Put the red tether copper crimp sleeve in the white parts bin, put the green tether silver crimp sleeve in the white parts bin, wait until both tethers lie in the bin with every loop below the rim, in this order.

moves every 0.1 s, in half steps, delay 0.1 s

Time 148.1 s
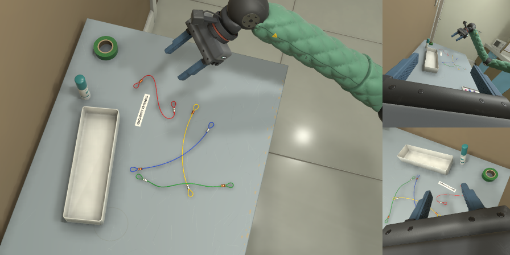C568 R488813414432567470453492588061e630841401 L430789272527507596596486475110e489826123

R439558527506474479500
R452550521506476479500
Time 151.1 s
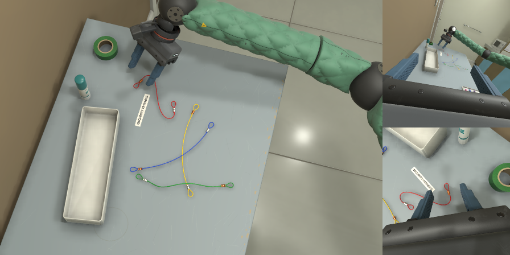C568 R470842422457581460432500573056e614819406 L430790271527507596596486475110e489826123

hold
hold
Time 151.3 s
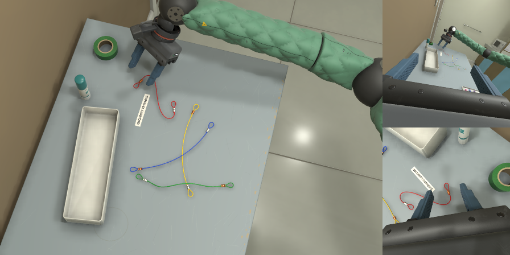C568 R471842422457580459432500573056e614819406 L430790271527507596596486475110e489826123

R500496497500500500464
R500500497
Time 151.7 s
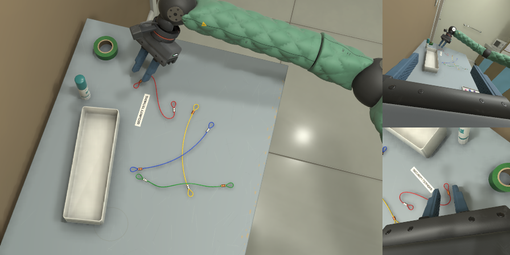C568 R470843422457580459432500573020e614819405 L430790271527507596596486475110e489826123

R499508496
R499508496
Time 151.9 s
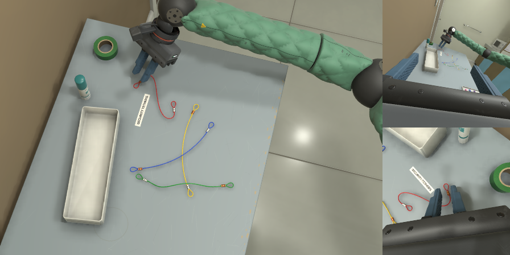C568 R470844422457580459432500573020e614820405 L430790271527507596596486475110e489826123

R499508496500502500500
R499508496
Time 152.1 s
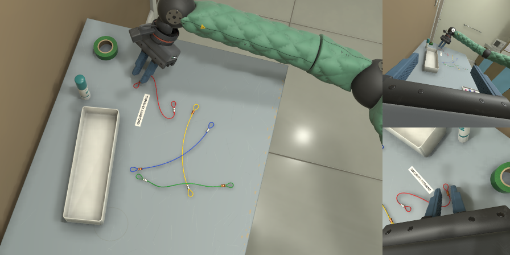C568 R469846421456580460432500574020e613820405 L430790271527507596596486475110e489826123

R499506496
R499508496
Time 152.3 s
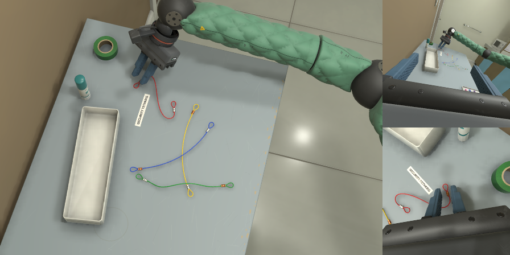C568 R469847421456580460432500574020e613821405 L430790271527507596596486475110e489826123

R499508496
R502508496
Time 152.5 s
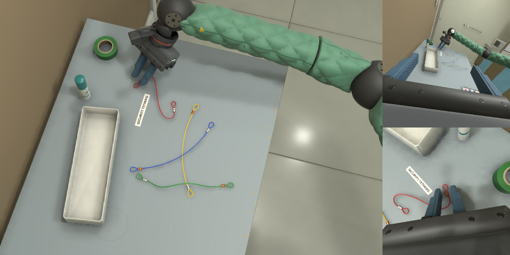C568 R469848421456580460432500574020e613821405 L430790271527507596596486475110e489826123

R503506497
R503508497
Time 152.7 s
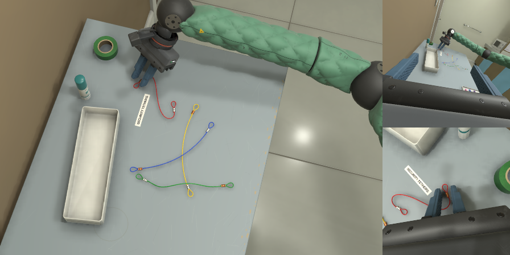C568 R469849421456580460432500574020e614821405 L430790271527507596596486475110e489826123

R502508499
R502508499
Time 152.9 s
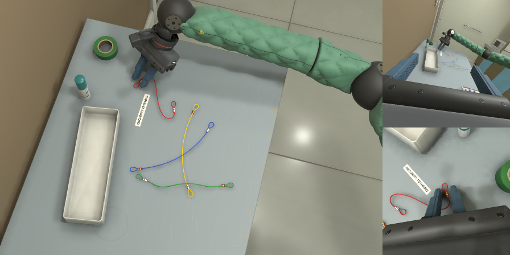C568 R469850421456580460432500574020e614822405 L430789271527507596596486475110e489826123

R500496497
hold
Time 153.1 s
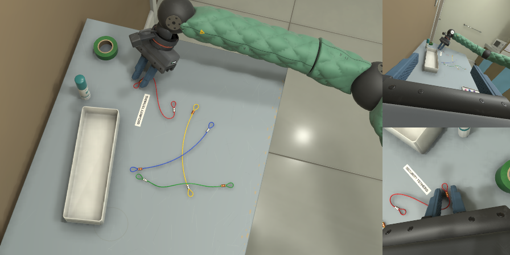C568 R469850421456580460432500574020e613822405 L430790271527507596596486475110e489826123

hold
R503496497
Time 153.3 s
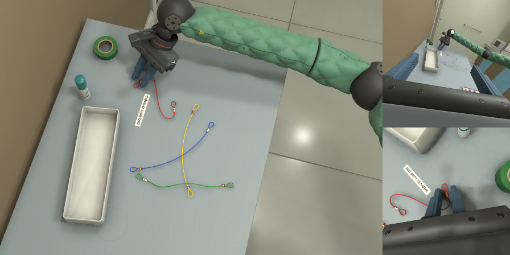C568 R469850421456580460432500574020e613822405 L430790272527507596596486475110e489826123

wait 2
R503496497500500500480
R502496499
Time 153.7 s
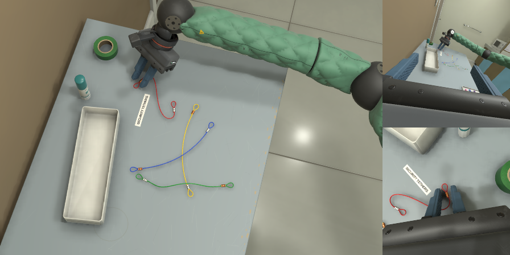C568 R469850421456580460432500574020e614822405 L430790271527507596596486475110e489826123

hold
hold
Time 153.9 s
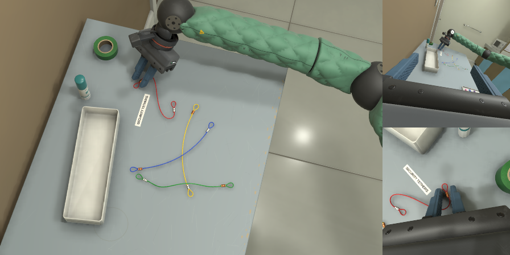C568 R469850421456580460432500574006e613822405 L430790271527507596596486475110e489826123

hold
hold
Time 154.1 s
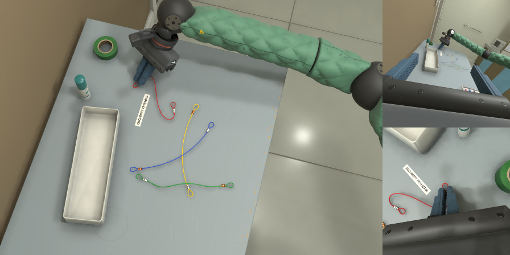C568 R469850421456580460432500574005e613822405 L430790271527507596596486475110e489826123

R503488497
R503470497
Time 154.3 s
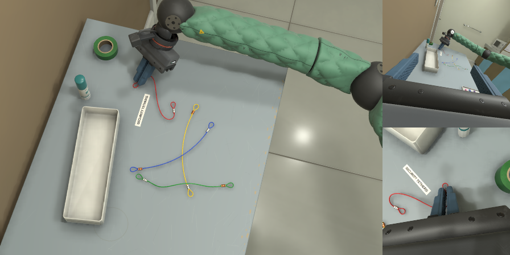C568 R469849421456580459432500574005e613822405 L430790271527507596596486475110e489826123

R502442499
R500414497
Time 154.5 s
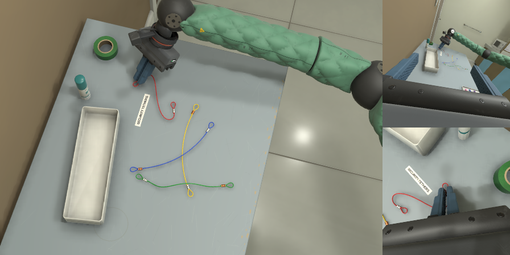C568 R469843421456580460432500574005e613820405 L430790271527507596596486475110e489826123

R502396496
R503390497
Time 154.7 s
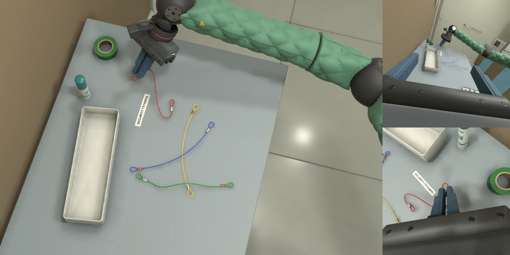C568 R469835421456580460432500574005e612817406 L430790271527507596596486475110e489826123

R502400499
R502422499
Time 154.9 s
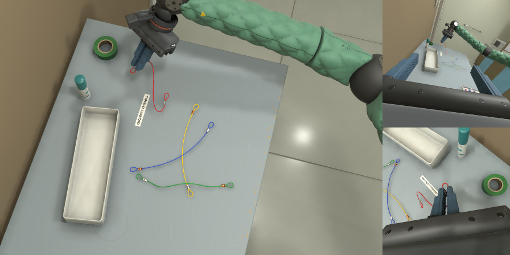C568 R469824421456580460432500574005e610813406 L430790271527507596596486475110e489826123

R500450497
R503478497
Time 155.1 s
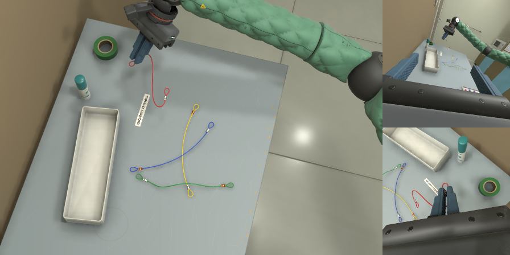C568 R469819421456580460432500574005e609811406 L430790271527507596596486475110e489826123

hold
hold
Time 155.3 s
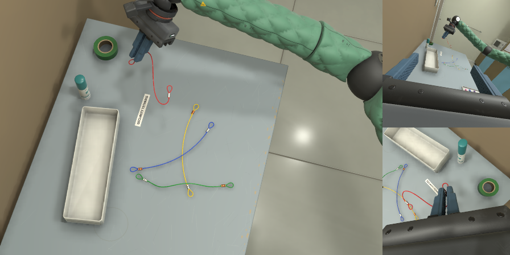C568 R469818421456580460432500574005e609811406 L430790271527507596596486475110e489826123

hold
R500494497
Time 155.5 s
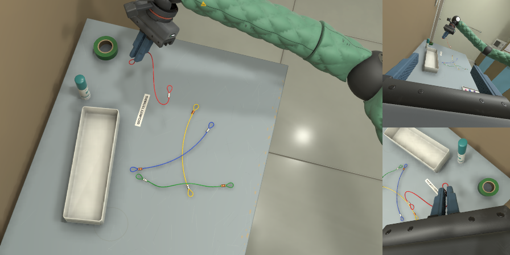C568 R469818421456580459432500574005e609811406 L430790272527507596596486475110e489826123

hold
hold
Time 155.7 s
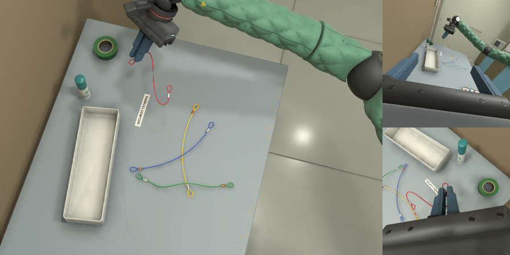C568 R469818421456580459432500574005e609811406 L430790271527507596596486475110e489826123

hold
hold
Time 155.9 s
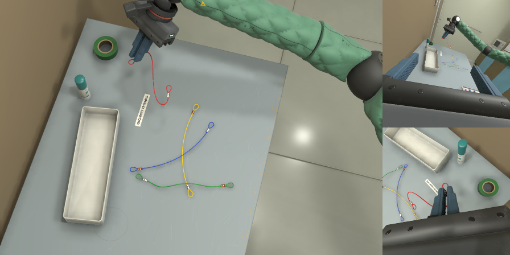C568 R469818421456580460432500574005e609811406 L430790271527507596596486475110e489826123

R503496497
hold
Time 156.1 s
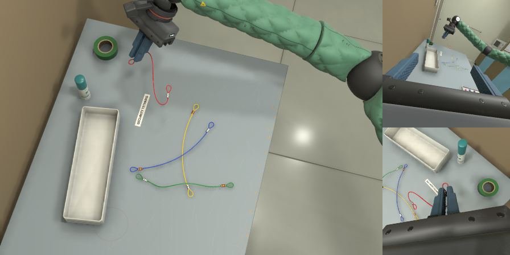C568 R469818421456580460432500574005e609811406 L430790271527507596596486475110e489826123

hold
hold
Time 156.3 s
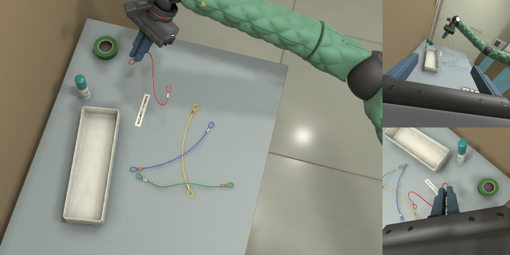C568 R469818421456580460432500574005e609811406 L430790271527507596596486475110e489826123

R493496485500506500500
R484496469500512500500
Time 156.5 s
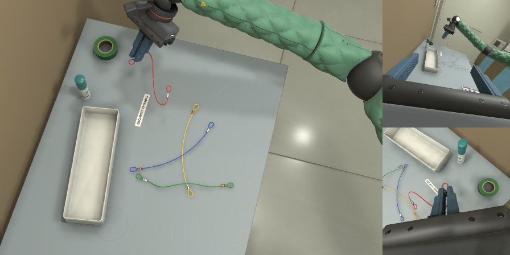C568 R468818420455580461434500575005e609811406 L430790271527507596596486475110e489826123

R471496448502522499500
R462496435502530499500
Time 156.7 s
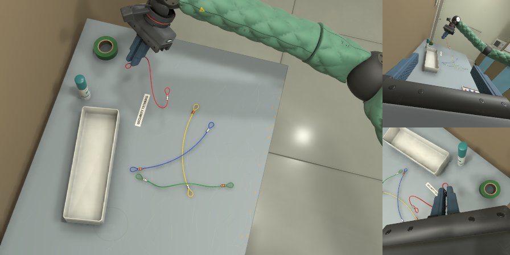C568 R466818416454581463439501579005e609812406 L430790271527507596596486475110e489826123

R454496423501534502500
R452496420501536502500
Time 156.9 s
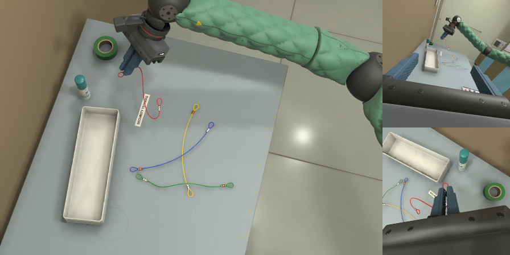C568 R461819408450581470449500586005e608813405 L430790271527507596596486475110e489826123

R453496422500536500500
R453496422500536500500
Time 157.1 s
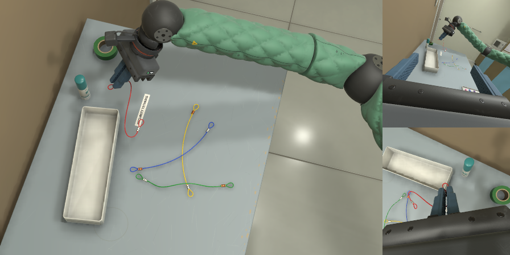C568 R454819398446581478463500593005e606813405 L430790271527507596596486475110e489826123

R453496419500536500500
R456496422501536502500
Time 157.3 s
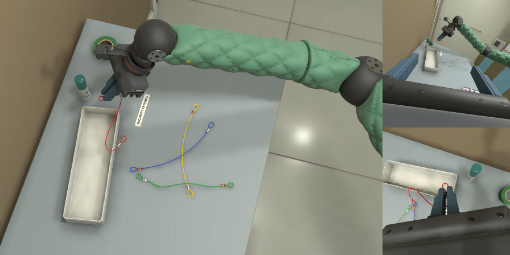C568 R451819392444581484473500596005e602814403 L430790271527507596596486475110e489826123

R461504431500534500500
R468514445500530500500
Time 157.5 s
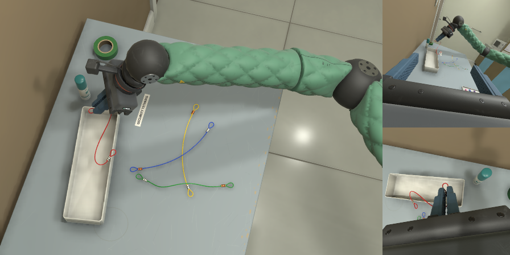C568 R446819385442581491485500599005e598815402 L430790271527507596596486475110e489826123

R481538463500518500500
R492560478
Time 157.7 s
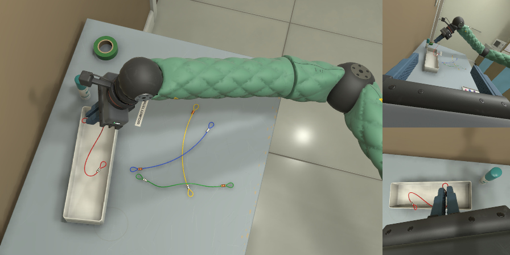C568 R444823381442581496493500600005e595816400 L430790271527507596596486475110e489826123

R499568496
R501568504
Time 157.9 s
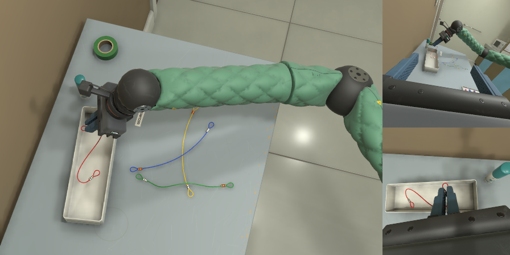C568 R443832381442581496493500600005e596819400 L430790271527507596596486475110e489826123

R504560510
R505552512
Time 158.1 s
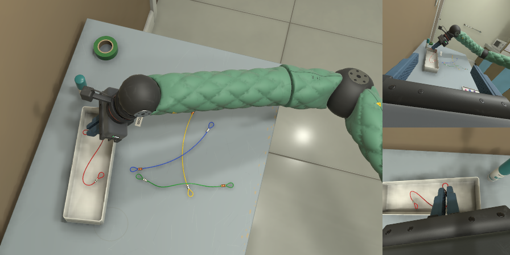C568 R443837381442581496493500600005e598822400 L430790271527507596596486475110e489826123

R503548513
R502544511
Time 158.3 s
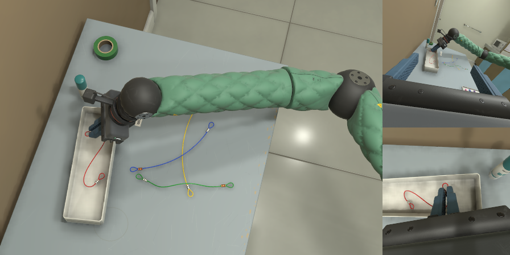C568 R443842383442581496493500600005e599823400 L430790271527507596596486475110e489826123

R504534510
R504522507500500500514
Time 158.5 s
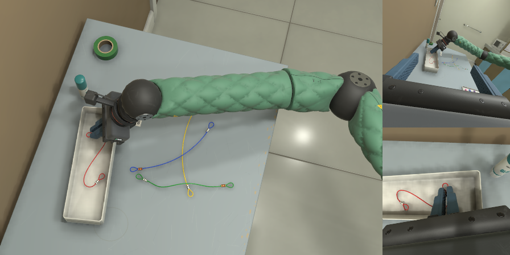C568 R444847384442581496493500600005e600825400 L430790271527507596596486475110e489826123

R501506502
hold
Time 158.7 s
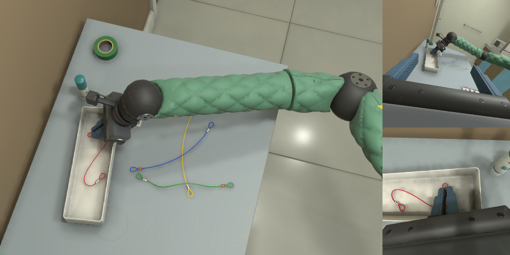C568 R444848385442581495493500600020e600825400 L430790272527507596596486475110e489826123

hold
R502496499
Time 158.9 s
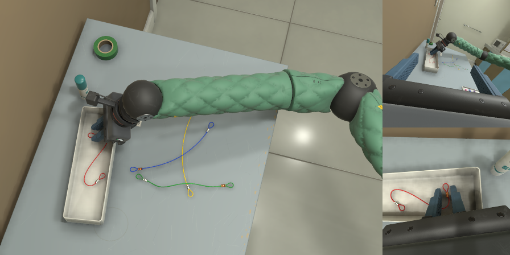C568 R444848385442581495493500600019e600825400 L430790271527507596596486475110e489826123

hold
hold
hold
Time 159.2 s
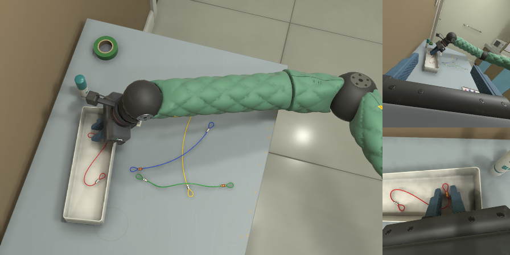C568 R444849385442581495493500600019e600825400 L430790271527507596596486475110e489826123

R506480498
R511462498
R523434499
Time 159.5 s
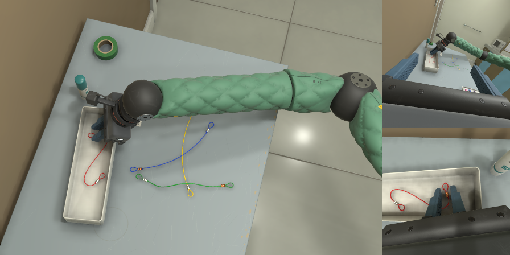C568 R444845385442581496493500600019e601824400 L430790271527507596596486475110e489826123

R530416495500502500506
R541420483502510499500
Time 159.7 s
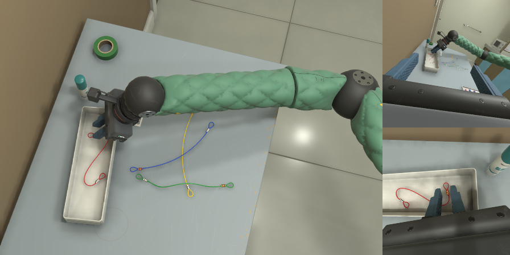C568 R446840385442581496493500600019e602821402 L430790271527507596596486475110e489826123

R545442466502518499515
R552462450500528500500
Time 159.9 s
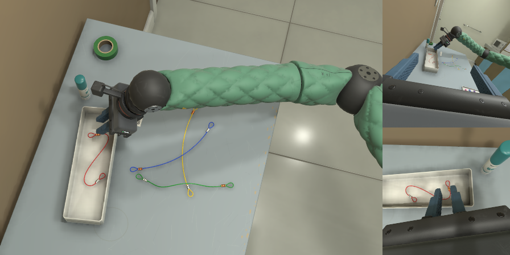C568 R451832383442581499497500600034e605819403 L430789271527507596596486475110e489826123

R555478441499534498509
R558486436500536497500
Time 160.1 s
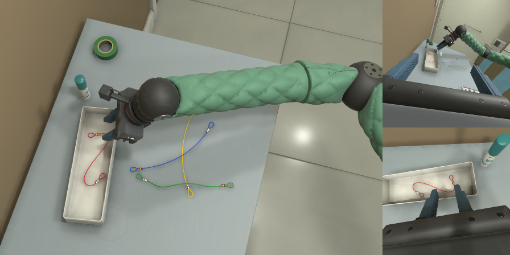C568 R458829376442581507511500599043e607818404 L430790271527507596596486475110e489826123

R556486436500534497510
R554492440500536497500
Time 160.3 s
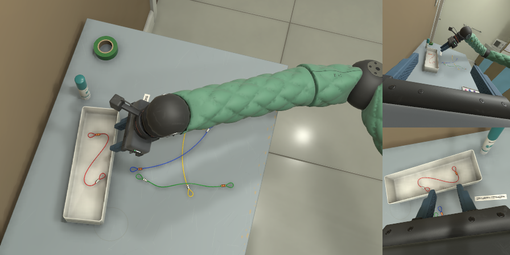C568 R462828371444582512521500598053e608818404 L430790271527507596596486475110e489826123

R548500448499536498503
R543518452500528497500
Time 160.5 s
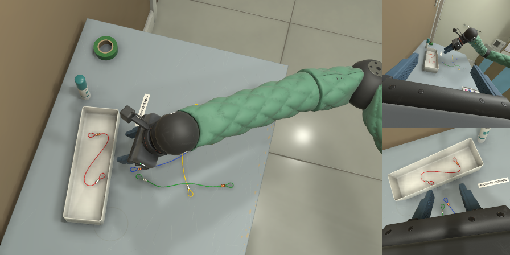C568 R467828366446582519533500594057e607819404 L430790271527507596596486475110e489826123

R539534456500520497500
R531552462502512499500
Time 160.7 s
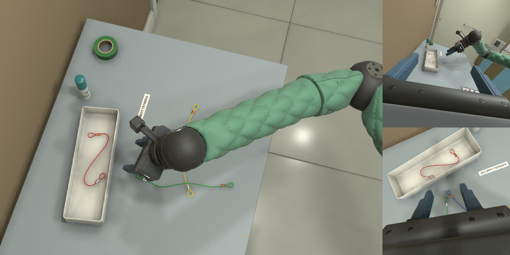C568 R471830361449582524542499591056e608820404 L430790271527507596596486475110e489826123

R522558473500506500500
R512550484500504500500
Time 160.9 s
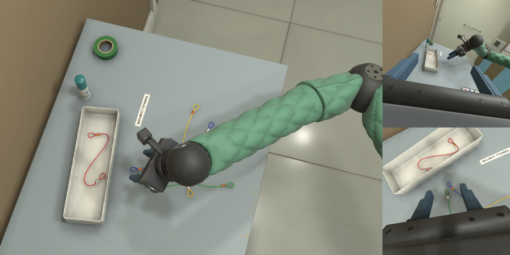C568 R474836358450582526545499589056e609823403 L430790271527507596596486475110e489826123

R508536491
R505516493
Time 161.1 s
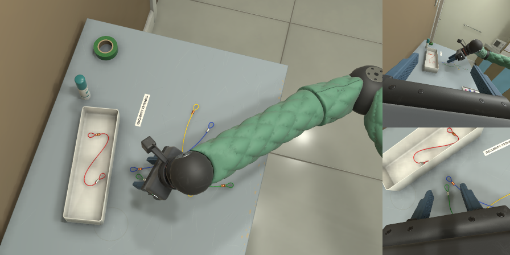C568 R475842356450582527546499589056e609824403 L430790271527507596596486475110e489826123

R503502497
hold
